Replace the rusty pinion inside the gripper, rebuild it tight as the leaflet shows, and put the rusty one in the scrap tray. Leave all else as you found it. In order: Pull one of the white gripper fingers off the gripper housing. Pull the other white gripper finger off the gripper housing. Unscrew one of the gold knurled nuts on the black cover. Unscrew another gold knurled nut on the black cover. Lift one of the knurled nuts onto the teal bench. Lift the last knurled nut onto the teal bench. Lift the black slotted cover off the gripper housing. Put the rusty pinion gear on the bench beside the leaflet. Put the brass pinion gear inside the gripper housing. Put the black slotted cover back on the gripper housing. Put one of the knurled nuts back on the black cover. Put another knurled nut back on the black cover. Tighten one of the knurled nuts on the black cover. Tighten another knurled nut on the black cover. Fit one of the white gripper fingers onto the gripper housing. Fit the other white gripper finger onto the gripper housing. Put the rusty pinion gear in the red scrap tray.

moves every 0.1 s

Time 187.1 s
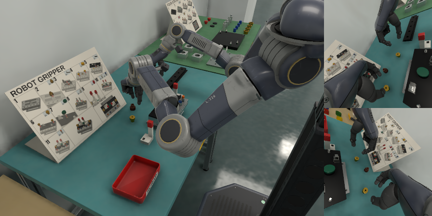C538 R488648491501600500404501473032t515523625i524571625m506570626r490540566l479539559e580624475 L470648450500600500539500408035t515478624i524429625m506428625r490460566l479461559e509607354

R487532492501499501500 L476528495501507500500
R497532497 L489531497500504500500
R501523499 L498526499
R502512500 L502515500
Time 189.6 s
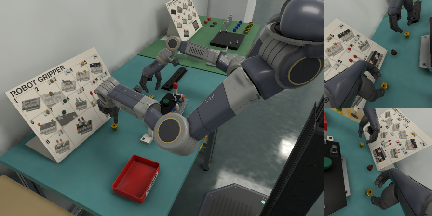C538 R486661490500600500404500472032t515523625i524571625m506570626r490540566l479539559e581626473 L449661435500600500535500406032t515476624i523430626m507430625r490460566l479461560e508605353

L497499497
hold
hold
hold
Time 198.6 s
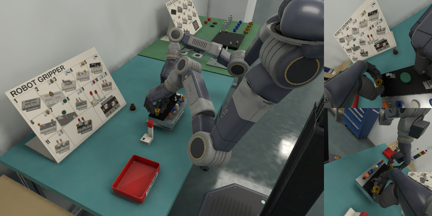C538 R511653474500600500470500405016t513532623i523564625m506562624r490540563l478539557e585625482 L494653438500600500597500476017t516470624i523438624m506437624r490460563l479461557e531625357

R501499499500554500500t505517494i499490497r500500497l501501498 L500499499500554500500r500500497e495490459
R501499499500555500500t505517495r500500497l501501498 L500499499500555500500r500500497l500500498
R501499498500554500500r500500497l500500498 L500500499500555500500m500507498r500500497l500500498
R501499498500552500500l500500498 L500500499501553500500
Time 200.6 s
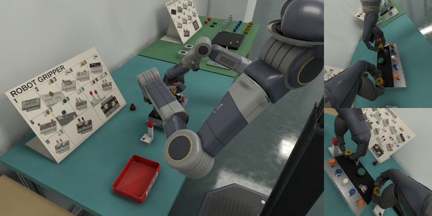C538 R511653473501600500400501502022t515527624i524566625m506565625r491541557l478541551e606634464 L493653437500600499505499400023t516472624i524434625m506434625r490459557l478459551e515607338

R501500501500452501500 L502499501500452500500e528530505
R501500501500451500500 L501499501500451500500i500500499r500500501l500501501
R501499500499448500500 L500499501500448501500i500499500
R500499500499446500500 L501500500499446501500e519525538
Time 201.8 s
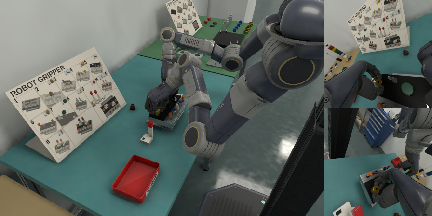C538 R511653474500600500510500401017t515532623i523565625m506562624r490541562l479540555e577619486 L493653438500600501599500517017t515470624i523439624m506437625r490460562l479461556e528624367

Rt501514496i499490498m499494498l500500498 L501499499499501500500l501499498
R502499500500503500500t501515495i499490497m499493497r500501497l500500498 L501499499499503500500r500500497l501499498
R502499500500511500500t502517495i499489497m500492497l500500498 L500500499500511500500l500500498
R502499499500528500500t502515496m500493498r500501497l500501498 L500500499500528499500r500499497l500500498e503501474
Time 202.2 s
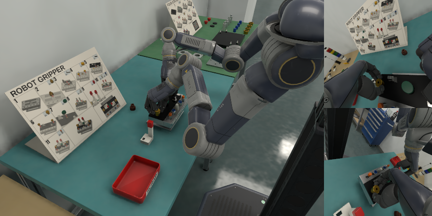C538 R511653474500600500503500400016t514532623i523565625m506562624r490541558l478541553e578620486 L493653438500600500600500509017t516470624i523439624m506438625r490460559l479459553e528624365

R502499499500543500500t503517495i499489497m500492497r500501498 L501500498500542499500
R502500499500551500500l500501499 L501500498500550500500e504497456
R501500499500554500500r500501499 L501500499500554501500t499481494m500507497r499499499l500499499
R501500499500555500500t505518494 L500500499500556500500e484479460
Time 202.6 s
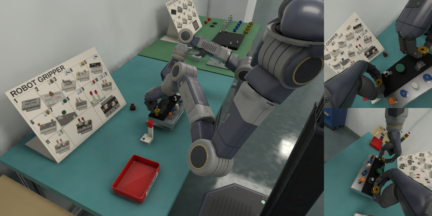C538 R511653474500600500436500423015t513532624i524563625m506561625r490542556l478542551e593630476 L494653438500600499581499442016t517470624i523439625m505438625r490459557l479459552e529623348

R501500499500554500500 L500500499500555500500
R501500498500552500500 L500500499501551500500t498482494i499507498m500508497r500499499
R501499498500550501500 L499500499501549499500
R500499498500548501500 L498500499500548499500
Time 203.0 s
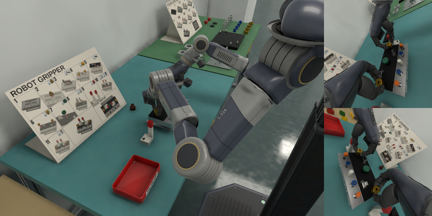C538 R512653474501600500400501491015t513532624i524563625m506561624r490543556l478542551e605634465 L494653438500600499516499401016t516470624i523438625m505438625r490458556l478459551e517609338

R499499498500548501500e505502488 L498500499500548500500
R499499498500550500500t506518494e494500489 L498500499501550500500
R499500498500553500500 L498500500501553499500
R498499498501550501500 L498500501501550499500
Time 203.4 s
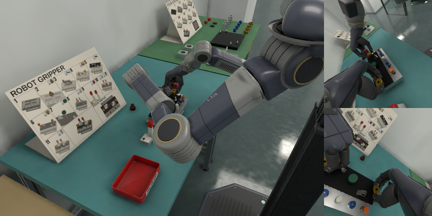C538 R512653474501600499421501562015t513531624i524563625m506561624r490543556l478542551e604634461 L494653438500600499444499417016t516469624i523438625m506437625r490458556l478459551e505599348

R498499498501544501500t506517495i498491498m500494498 L498500501501544500500t498484495m500508497r500499500
R498499498501527501500t503508498i499496499m500497499 L499499501501527500500t499493498i500504499m500503499
R498499499501507500500t500500499i500501500m500501500 L499499501500507500500t500501500i500499500m500499500r500501500
R498499499500485500500t500499500i500502500m500502500 L499500501500485500500t500502500i500498500m500498500r500501500e503503488
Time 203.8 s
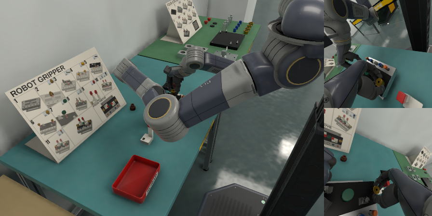C538 R512653474500600500452500588017t513530624i524564625m506561625r490543556l478542551e596633460 L493653438500600500416500446018t517470624i524437625m506436625r490457556l478459551e501596358

R499499499499466500500t501498500i500503500m500503500 L500500500500466500500t499503500i499498500m500498500
R500499499500454500500t501499500i500503500 L501500499500455500500
R501499500500450501500 L501499499500450501500t500501500e520515462
R502499501500450501500e513502505 L502499500500450501500
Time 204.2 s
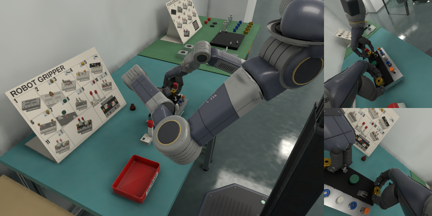C538 R511653473501600500410501543023t513527624i524567625m506564625r490543556l478542551e606634461 L493653437500600499463499407023t517472624i523433625m506434625r490458556l478459551e508602343

R501499501500452501500e503500512 L502499501500452500500
R500500501499454501500m500501500r500500501 L502499501500454500500i500502499e521519489
R500500501499455501500r500499501l500499501 L502500501500455500500
R501499501500454500500 L501499501501454500500
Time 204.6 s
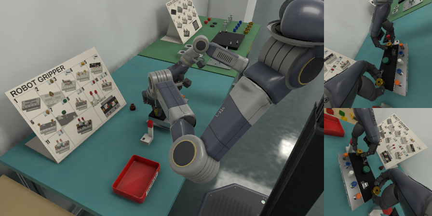C538 R511653473500600500403500474024t513527624i524567625m506565625r490542557l478542551e603634467 L493653438500600499532499405023t517473624i523435625m506434625r490458556l478459551e518610337

R501499501500451500500m500501500r500500501 L501499500500451500500i500499500
R501500501499448500500 L501500500499447500500
R501500501499446500500 L501501500499445500500t500499500e514522542
R501499501500445500500t502501501i500497500m500499501r500498509l501498508 L501501500499445501500t498501500i501500501m501503500r500501507l500502506
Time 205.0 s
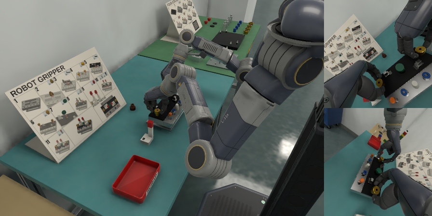C538 R511653474500600500450500414024t513527624i524567625m506566625r490542558l478541552e590628478 L493653438501600501590500456024t517473624i523434625m506434625r490458556l478459551e528622350

R500499500500450500500t502503501i500495500m500496501 L501501499499450501500i501502501m501504500r500502510l500502508e496503547
R500499499500458499500t501504500i500495500l501499506 L502501499499457500500i500503500
R501499499500475499500t501502499i499498499m500499499r500500501 L502500499498474500500t500497499i500501499m500501499
R502499500500495500500t501508498i499496498m500498498r500500498l500500499 L502500499498495500500t501489498i499503499m499504498r500499499l501500499
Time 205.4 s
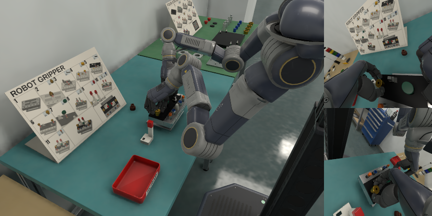C538 R511653474500600500508500400019t515530624i524565626m506563626r490540566l479539560e577619486 L493653438500600501599500515022t515474624i524437625m507437626r490460566l478461559e526623366

R503499500500518500500t501514496i498491497m500495497r500500497l500500497 L502500499499518500500t502483495i499506498m499508496r500500497l501500497
R502499500500537500500t501516495i499490497m500494497r500500497l501500497 L502500499500536500500t501489498i499503499m500505498e505501466
R502499499500547500500t503515495i499490497m500493497r500500497l501501497 L501499498500547500500m500506498r500500497l501500498
R502499499500553500500t504515495i499490497r500500497l501501497 L501499498500553500500t499488497i500503499r500500497l501500498e499492455
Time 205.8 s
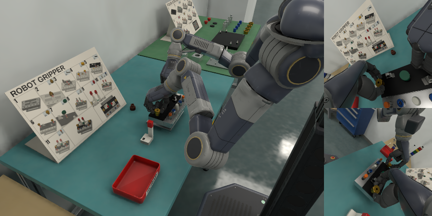C538 R511653474500600500463500407016t513532623i524564625m506562624r490540563l479539556e587626481 L493653438500600500595500469018t517471624i523438624m506437625r490460563l479461556e528623354

R501499499500555500500t505515495r500500497 L500500499500555500500t498486496i500505499m500507497r500500497l500500498
R501499498500555500500r500500497l500500498 L500500499500555500500t498485495i499506498m500508496r500500497l500500498e476471463
R501498498500553501500 L500500498500552499500t498484494m500509496r500500497l500500498
R501498498500549501500t505516495r500501497l500500498 L499500498500548499500t498484495l500499498
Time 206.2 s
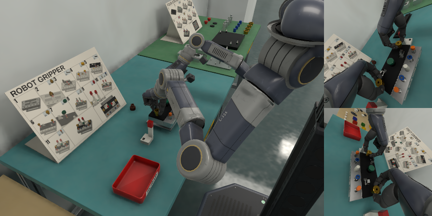C538 R512653474501600500407501463016t513532623i524564625m506561624r491540559l479540554e602633468 L494653438500600499542499409017t517470623i523438624m506437625r491460559l479460554e520612339

R500499498500547501500 L499500498501546499500r500499498l500499498
R500498498500546501500 L498500499501546500500
R500498497500546501500t506516495r499501499l500501499e501501490 L498500499500546500500
R499499498500550500500e490499490 L498500500500549499500t497485495r499499499l500499499
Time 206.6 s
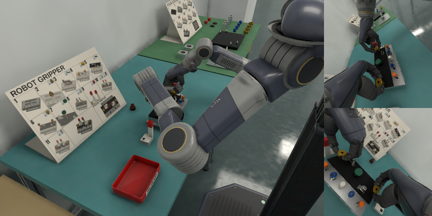C538 R512653474500600499405501532016t513531624i524564625m506561624r490541557l479540552e607635462 L494653438499600499474499403017t517469623i523438624m506437625r491459557l479460552e508601341

R498498498501553500500 L498499500501552499500
R498498498501549501500r500501499l500501499 L498499500501549499500
R498498498501540501500t504513496i499493498m500496498 L498499501500540499500t498489497i500505499m500507498r500499500
R498498498501521501500t501504499i500498500m500499500 L499499501500521500500t499496499i500502499m500503499
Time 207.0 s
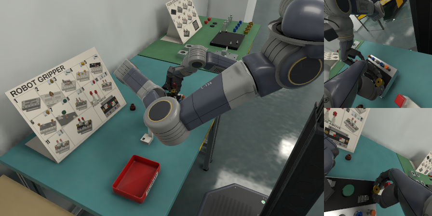C538 R512653474501600500449501586016t514531624i524564625m506561624r490542556l478542551e597633460 L493653437500600500418500443017t516469623i523437624m506437625r490459557l478459551e501595357

R498498499500501501500t500499500i500501500m500501500r500499501l500499501 L499499501500501500500t500501500i500499500m500499500r500501500
R498498499500479501500t501498500i500503500m500502500 L500499501500479500500t500502500i499498500m500499500r500501500e505505481
R499499499500462500500m500502500 L500499500500462501500
R500499499500452500500 L501499499500453501500
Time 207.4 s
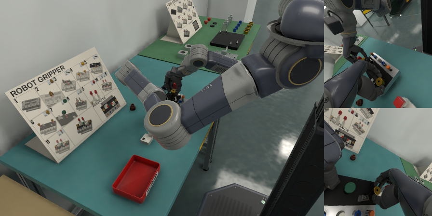C538 R511653473501600500428501570022t513528624i524566625m506564624r490541557l478541552e602634461 L493653438500600499435499424022t517471624i523434625m507435625r490459557l478459551e503597350

R501499500500449501500 L502500499500449500500
R501498501500451501500e509500508 L502499500500450500500i500502499m500500499e527524474
R501499502500453501500 L501499501501453500500
R501500502500454501500e490498516 L500499501501454500500i500502499
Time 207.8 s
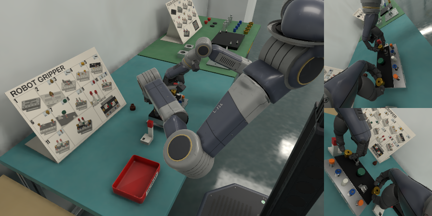C538 R511653473501600500400501503022t514528624i524566625m506564624r490541557l478541552e606634463 L493653438500600500504500400022t517471623i523435624m507435625r490459557l478459551e515607338

R501499501500453501500 L501500500500454500500
R501499501500452500500 L501499500499452500500i500501500
R500500500499449499500 L501499501499448501500
R500500501499446499500t499502500 L501500501499446501500
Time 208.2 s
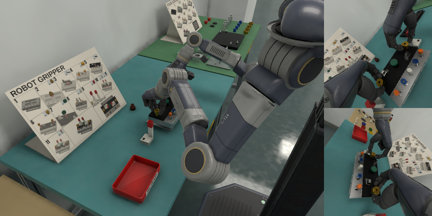C538 R511653473500600501424500435023t514527624i524566625m506564624r490541557l478541552e596631473 L493653438501600500570500429022t516472624i523436624m507435624r490459557l478459551e526619344

R501499501500445500500 L501500500499445500500
R501499501500447500500t501500500i499496500m500498501r500499509l501498508 L501501500499446500500t499502501i500501502m500503501r500501509l501502509e499507547
R501499500499453500500t502498500 L501501500499452501500
R501499500499463499500t502500500i499500500m500501500 L501500499499463501500i500502501
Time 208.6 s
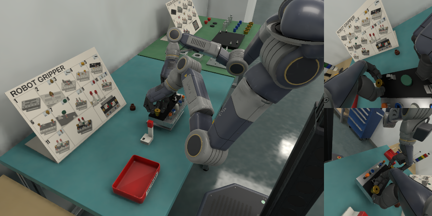C538 R511653474499600500493500400021t515528624i524565626m506563625r490540564l479539558e581622485 L493653438500600501600500500023t516474624i523436626m507437625r490460564l479461558e528624362

R501499500500480499500t501509499i499497499m500498499r500501501l500501500 L502500499499480500500t500492499i500502499m500502499l500500501
Rt501517496i499493498m500495497r500500497l501500497 Lt501484496i500505498m499506497r500499498l500500498
Rt502519494i499490497m500492497l501500497 Lt501480494i499507497m499508496r500500497
Rr500500497l501501497 Lt501483495i499506498r500500497l501500497
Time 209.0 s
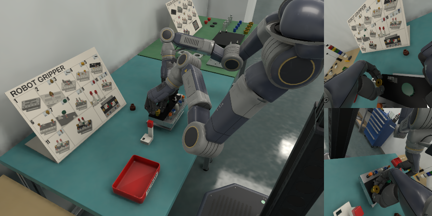C538 R511653474500600500510500401016t515532624i523566625m506562624r490540563l479539557e576619487 L493653438500600501598500517017t515470624i523439625m506437625r490460564l479461558e527624367

R502499499500501500500i499489497m500492497r500500497l501500497 L501499499499501500500t501485496m500509497r500500497
R502499499500503500500l500500498 L501499499499503500500t501487497i499505499m500507498r500500497l501500498
R502499499500510500500r500500497l500500498 L501499499500510500500r500500497l500500498
R502499499501526500500 L501500499500526500500r500500497l500500498e503501475
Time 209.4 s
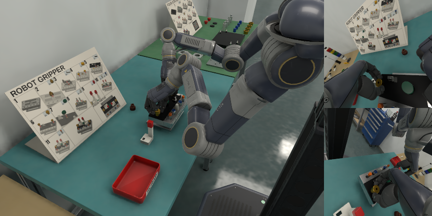C538 R511653474500600499504499400016t514532623i524565625m506562624r490540560l479539554e578620486 L493653438500600500599500510017t516471624i523439625m506438625r490460560l479461555e528624366

R502499499501541500500t503517494r500501497l500501498 L501500499500541500500l500500498
R502499499500550500500 L501500498500550500500t500485495m500507497r500499498l500499498e504498456
R502499499500555500500 L501500499501554500500t500483495i499507498m500508497l500499498
R501499498500556500500t505518494i498491497r499501499l500501499 L500500499501555500500t500481494i499508497m500509496r500499498e485479460
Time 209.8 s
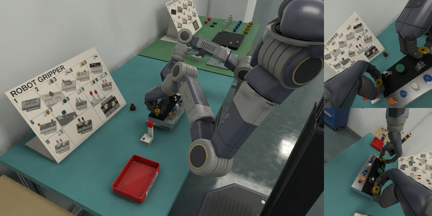C538 R511653474500600500438501422016t513532623i524564625m506562624r490541557l479540552e592630477 L494653438500600499582500443017t516471624i523439625m506438625r490459558l479460552e529623348

R501499498500555501500 L500500498500554500500r499499499l500499499
R501499498500552501500 L500500498500551499500t499481494
R501499498500549501500t506518494r500501499l500501499 L499500498500548499500r499498499l500499499
R500499498500548500500 L499500499500547499500
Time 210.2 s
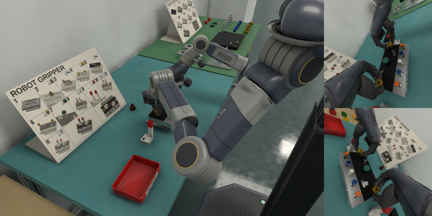C538 R512653474500600500401500489016t514532624i523564625m506561624r490542557l478541551e606634465 L494653438500600499518499402017t516470624i523439625m507438625r490458556l478459551e516609338

R499499497500548500500e505502488 L498500499501548500500
R499499497500550501500e496501488 L498500499501550500500
R499499497501553501500 L498500500500552499500
R498499498501551501500 L498500500500550499500
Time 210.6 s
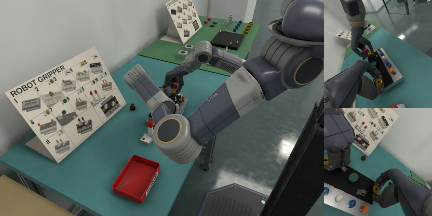C538 R512653474501600500420501560016t515531624i523564625m506561624r490542556l478542551e604634461 L494653438500600499446499416017t516470624i524439625m507438625r490457556l478458551e505599347

R498499498501545501500m499495498r500501500 L498499501501545499500t499483494
R498498498501530501500t502509498i500496499m500497499 L498499501500529500500t499492498i499504499m500505499
R497498499500510501500t501500500i500501500m501500500r500499500 L499499501500510500500t500501500i500501500m500501500
R498499499500487500500t501498500i500502500m501502500r500499500 L499499500500488500500t499502500i500499500m500499500e502501489
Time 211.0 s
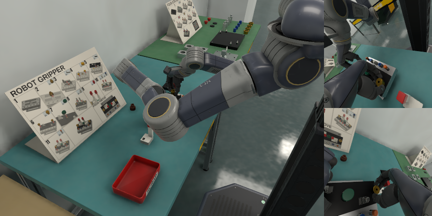C538 R512653474500600500453500588018t514530624i523564625m506562624r490543556l478542551e596633461 L493653438500600500415500447018t518470624i524437625m507437626r490457556l478458551e501596358

R498499499500467500500t501498500i500503500m500502500 L500500500500467500500t499503500i500498500m500497500
R499499499500455501500 L500500500500454500500
R501499500500450501500i500499500 L501499499499449501500t500502500i499499499m500499499e520515462
R502499500500451501500i500499500e513501505 L501499500500450501500t500501500
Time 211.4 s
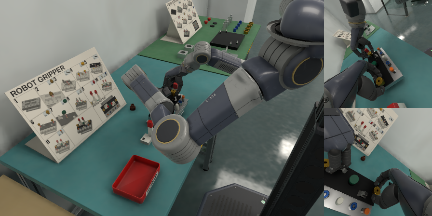C538 R511653473501600500410501545023t515527624i523567625m506564625r490542556l478542551e606634461 L493653437500600499462499408024t516473624i524434625m507434625r490457556l478458551e508601343

R502499501500454501500t500501499 L502499501501454500500
R501499502500455501500t500502499e494498514 L502499501500456500500
R500499501499455501500m500500499 L502499501500456500500i500501500
R501500502500455500500 L501499501500455500500m500499500r500500501l500500501
